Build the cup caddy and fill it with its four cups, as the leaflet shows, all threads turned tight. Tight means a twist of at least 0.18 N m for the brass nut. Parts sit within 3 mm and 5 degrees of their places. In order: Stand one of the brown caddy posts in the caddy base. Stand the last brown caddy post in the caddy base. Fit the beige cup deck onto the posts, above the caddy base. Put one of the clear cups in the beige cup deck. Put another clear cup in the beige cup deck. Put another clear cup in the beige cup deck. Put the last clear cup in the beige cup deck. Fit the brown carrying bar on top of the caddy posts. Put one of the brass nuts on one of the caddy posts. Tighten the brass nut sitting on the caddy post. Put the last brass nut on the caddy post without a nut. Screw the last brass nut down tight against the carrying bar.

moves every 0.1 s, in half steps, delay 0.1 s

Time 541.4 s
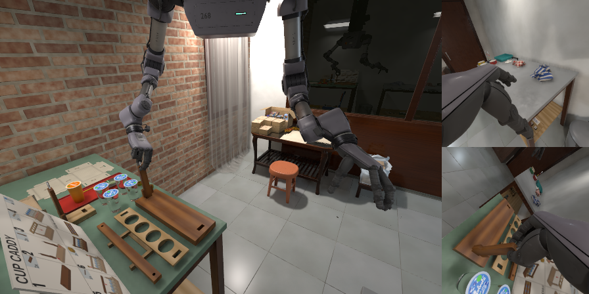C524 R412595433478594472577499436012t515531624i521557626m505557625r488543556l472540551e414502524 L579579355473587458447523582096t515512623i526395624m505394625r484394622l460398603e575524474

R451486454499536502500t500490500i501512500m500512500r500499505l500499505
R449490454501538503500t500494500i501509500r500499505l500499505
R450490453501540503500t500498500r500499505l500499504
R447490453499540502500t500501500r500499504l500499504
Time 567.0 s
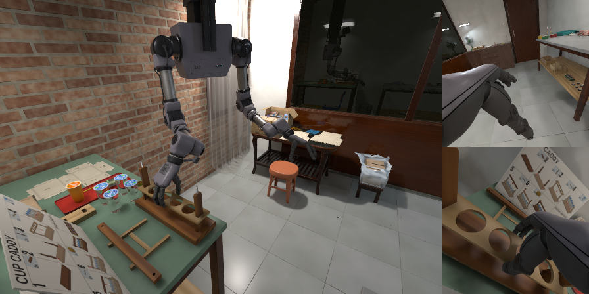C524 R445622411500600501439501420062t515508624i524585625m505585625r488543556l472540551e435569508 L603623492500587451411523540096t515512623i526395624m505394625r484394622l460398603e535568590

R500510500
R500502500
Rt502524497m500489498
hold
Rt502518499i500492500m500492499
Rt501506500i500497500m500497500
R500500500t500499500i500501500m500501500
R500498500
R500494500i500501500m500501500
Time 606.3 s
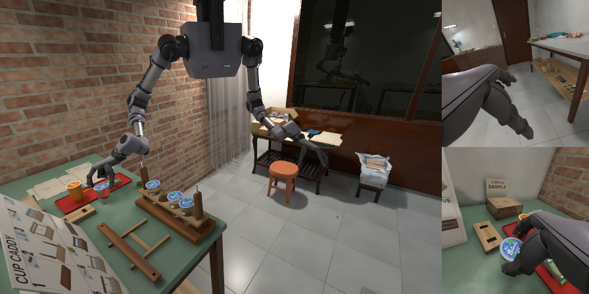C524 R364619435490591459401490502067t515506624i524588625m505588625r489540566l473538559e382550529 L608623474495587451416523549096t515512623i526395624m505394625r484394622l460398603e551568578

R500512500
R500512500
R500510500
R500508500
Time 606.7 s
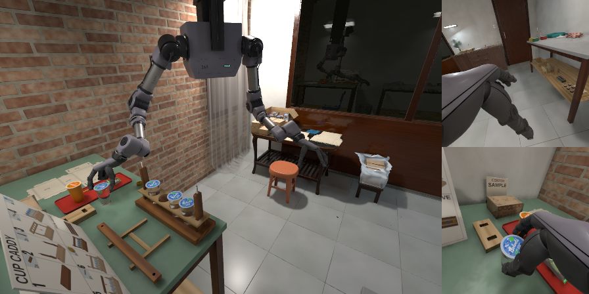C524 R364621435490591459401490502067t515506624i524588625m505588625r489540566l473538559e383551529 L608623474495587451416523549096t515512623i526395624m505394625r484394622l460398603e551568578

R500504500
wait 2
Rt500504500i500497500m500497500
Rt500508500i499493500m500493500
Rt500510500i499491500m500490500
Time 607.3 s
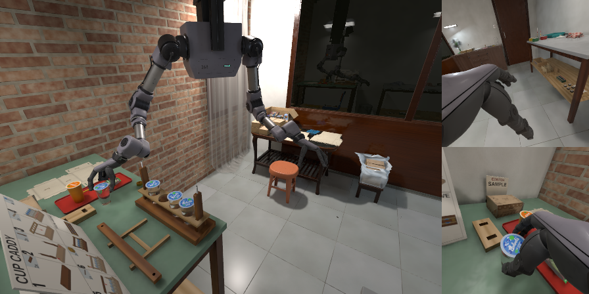C524 R364622435490591459401490502066t515506624i524587625m505588625r489540566l473538559e384552529 L608623474495587451416523549096t515512623i526395624m505394625r484394622l460398603e551568578

Rt500505500i500495500m500495500
Rt500499500i500495500m500495500
Rt501502500i500498500m500499500
Rt501507500i500497500m500498500r500500499l500500498
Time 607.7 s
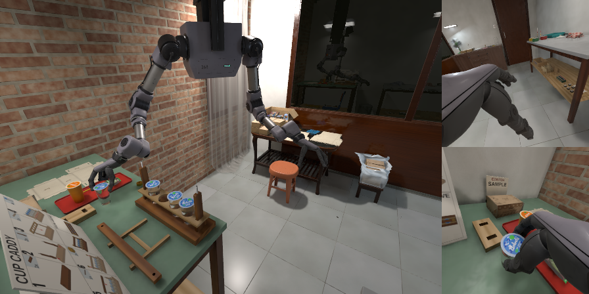C524 R364622435490591459401490502052t515513624i523580626m505579625r489540566l473538559e384552529 L608623474495587451416523549096t515512623i526395624m505394625r484394622l460398603e551568578

Rt501513499i500496499m500497499r500500497
R503492499m500496499l500500497
R507478497500498500500t500512498i499493499m500494498r500500497
R520462487500492500500m500494499r500500497l500500498
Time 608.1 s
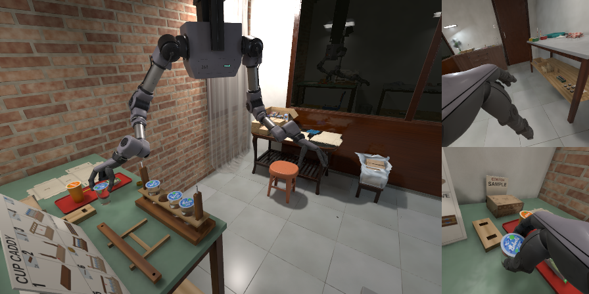C524 R364622435490591459401490502049t515515624i523580625m505578625r489540563l473538557e384552529 L608623474495587451416523549096t515512623i526395624m505394625r484394622l460398603e551568578

R545450475500480500500t501511499l500500498
R570444462500472500500r500500497l500500498
R583444456500468500500
R587446454500464500500t502512499r500501497l500501498
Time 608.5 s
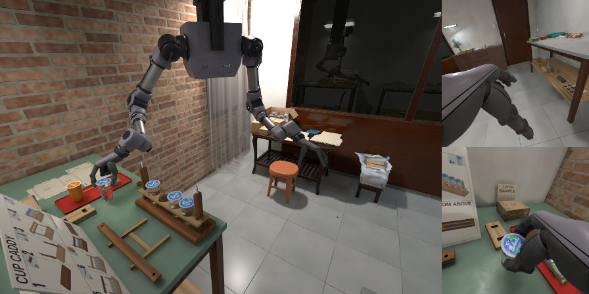C524 R373613430495591459401490490049t514514624i523579625m505578625r489540560l473538555e382550529 L608623474495587451416523549096t515512623i526395624m505394625r484394622l460398603e551568578

R591448456498462499500
R592448462498464499500
R596446467500464500500r500501499l500501498
R596446474500464500500
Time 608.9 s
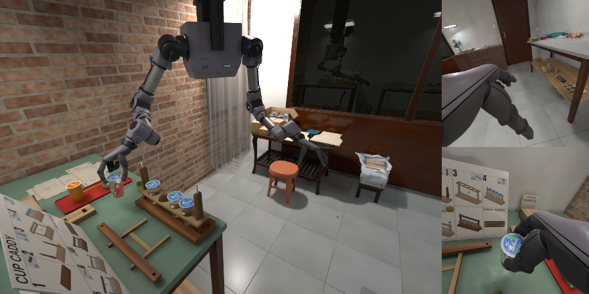C524 R392602421506591458407490465049t515514624i523579625m505577625r488541557l473539553e387554528 L608623474495587451416523549096t515512623i526395624m505394625r484394622l460398603e551568578

R596446481498464499500
R598450490498464499500
R600448496500462500500
R601458499500464500500
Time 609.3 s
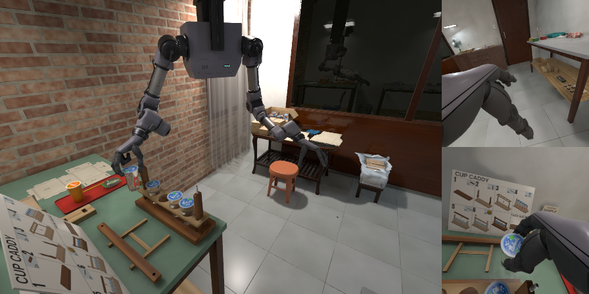C524 R412591417516591461419489443049t515514624i523579625m505577625r488542556l472539551e397561527 L608623474495587451416523549096t515512623i526395624m505394625r484394622l460398603e551568578

R600472501500464500500
R590504501498468499500
R562544500498476499500
R532570502501486498500
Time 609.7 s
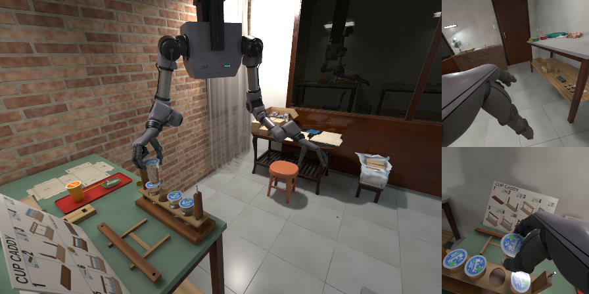C524 R433585416524591466435489425049t515514624i523579625m505577625r488542556l472539551e415567528 L608623474495587451416523549096t515512623i526395624m505394625r484394622l460398603e551568578

R511572502
R500558500
R499540502
R500522500
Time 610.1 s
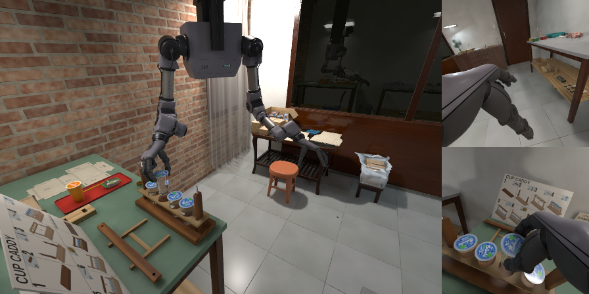C524 R437600417527591468440490421049t515514624i523579625m505577625r488542556l472539551e420568531 L608623474495587451416523549096t515512623i526395624m505394625r484394622l460398603e551568578

R500512500
R498504499
hold
hold
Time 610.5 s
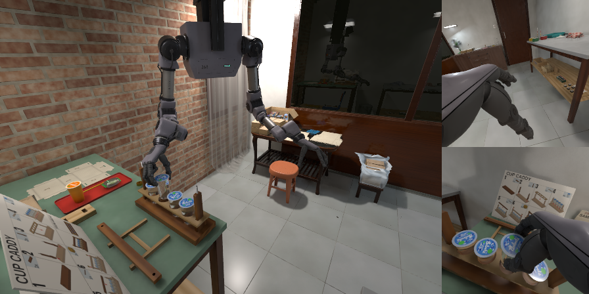C524 R437602417527591468440490421049t515514624i523579625m505577625r488542556l472539551e420568532 L608623474495587451416523549096t515512623i526395624m505394625r484394622l460398603e551568578

hold
R499506497503500502500
R499516497505500503500
R501530498
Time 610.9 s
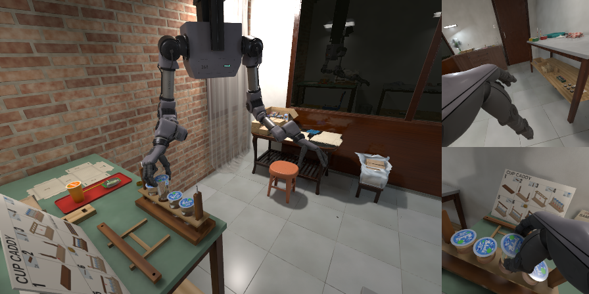C524 R437604416526592469440491420049t515514624i523579625m505577625r488542556l472539551e421568531 L608623474495587451416523549096t515512623i526395624m505394625r484394622l460398603e551568578

R500542500
R499546502
R500544500
R500534500
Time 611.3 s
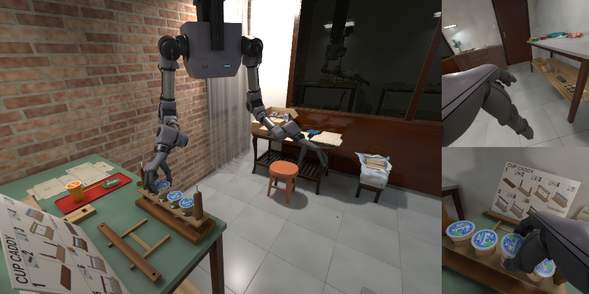C524 R437612416526592470440491420049t515514624i523579625m505577625r488542556l472539551e422568531 L608623474495587451416523549096t515512623i526395624m505394625r484394622l460398603e551568578

R500522500
R500510500
hold
hold
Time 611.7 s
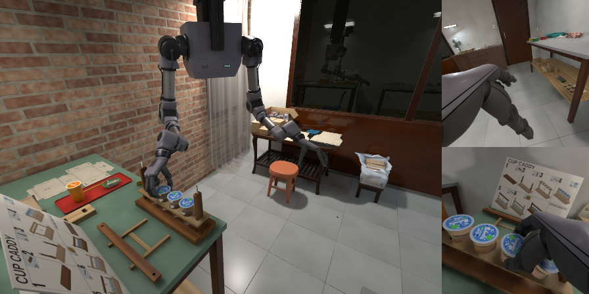C524 R437616416526592470440491420049t515514624i523579625m505577625r488542556l472539551e422569531 L608623474495587451416523549096t515512623i526395624m505394625r484394622l460398603e551568578

hold
R500500500t500506500i500497500m500497500
R500498500t499500500i500499500m500499500
Rt500499500i500501500m500501500
R500494500
R500482500t501500500i500501500m500501500
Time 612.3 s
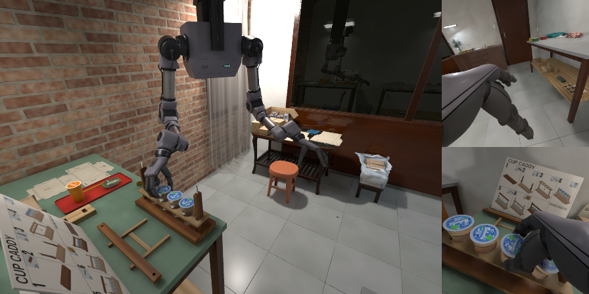C524 R437615416526592470440491420052t514512625i524580625m505578625r488542556l472539551e422569531 L608623474495587451416523549096t515512623i526395624m505394625r484394622l460398603e551568578

R499464497t500499500i500501500m500501500
R491442485t500496500i500505500m500506500
R484434466503500499500t500492500i501509500m500511500r500499505l500499504
R470458435t501492500
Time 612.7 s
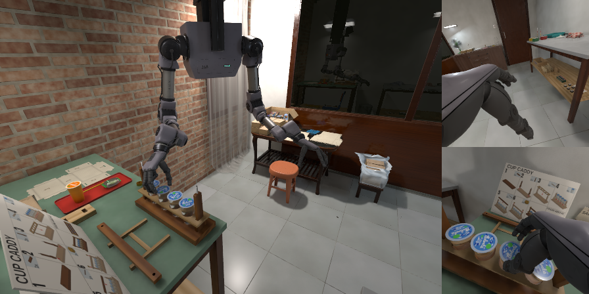C524 R436607415526592470440491420059t515509625i524584625m505583626r488542556l472539551e421568530 L608623474495587451416523549096t515512623i526395624m505394625r484394622l460398603e551568578

R461496410504500498500t500495500m500505500r500499505l500499505
R455528401505500496500t500499500i500501500r500499505l500499505
R454542403505500496500r500499504
R454552406506500499500
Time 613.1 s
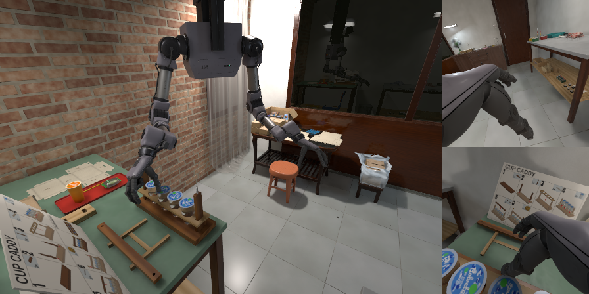C524 R428607397528592473440495420072t515503625i524590625m505590626r489540564l473538558e414567513 L608623474495587451416523549096t515512623i526395624m505394625r484394622l460398603e551568578

R456552407r500500501l500500501
R457550408503502499500r500500501
R460550414504502498500
R469546430
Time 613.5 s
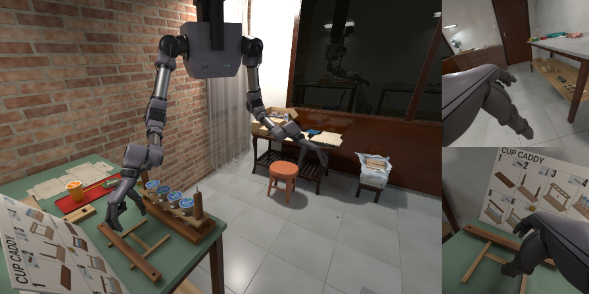C524 R418619376530592476440499420071t515504625i524590625m505590626r489540566l473538559e417561488 L608623474495587451416523549096t515512623i526395624m505394625r484394622l460398603e551568578

R477544447503500499500
R489536473
R497528491
R500516500
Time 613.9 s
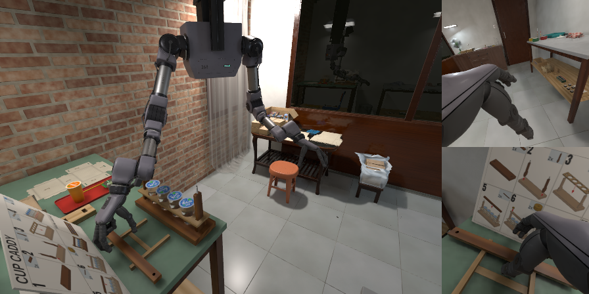C524 R414626369530593478440500420071t515504625i524590625m505590626r489540566l473538559e422556477 L608623474495587451416523549096t515512623i526395624m505394625r484394622l460398603e551568578

hold
hold
hold
R502510501i500498500m500498500
R500520500t500504500i499494500m500495500
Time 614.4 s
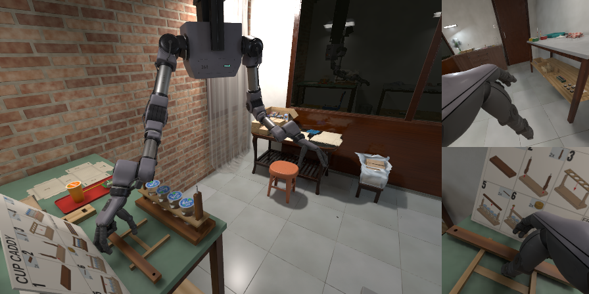C524 R414627369530593477440500420071t515504625i524590625m505590626r489540566l473538559e423556476 L608623474495587451416523549096t515512623i526395624m505394625r484394622l460398603e551568578

R500530500t500507500i499491500m500492500
R500534500t500510500i499490500m500490500
R500528500t500510500i499490500m500489500
R500518500t500510500i499490500m500489500
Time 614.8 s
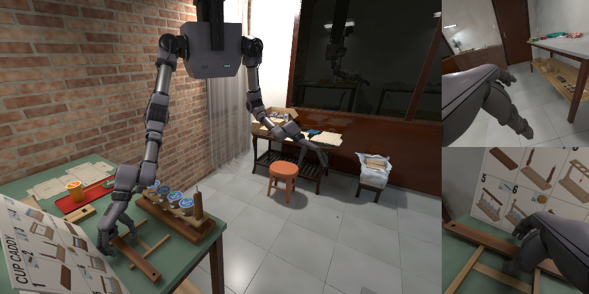C524 R414632369530593477440500420056t515510625i524581625m505582626r489540566l473538559e426554473 L608623474495587451416523549096t515512623i526395624m505394625r484394622l460398603e551568578

Rt500509500i499489500m500489500
Rt500510500i499489500m500489500
Rt500511500i500495500m500494500
Rt500510500i500495500m500494500
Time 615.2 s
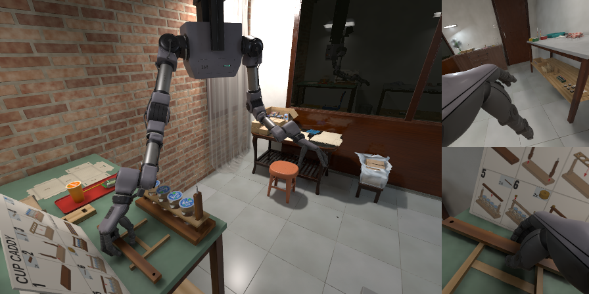C524 R414635369530593477440500420030t515522625i522567626m505568626r489540566l473538559e427552470 L608623474495587451416523549096t515512623i526395624m505394625r484394622l460398603e551568578

Rt500501500i500498500m500498500
Rt501509497i499493498m500493497r500500499l500500499
Rt502520493i499489496m500489495r500500497l500500497
Rt503526490i499488495m500488494
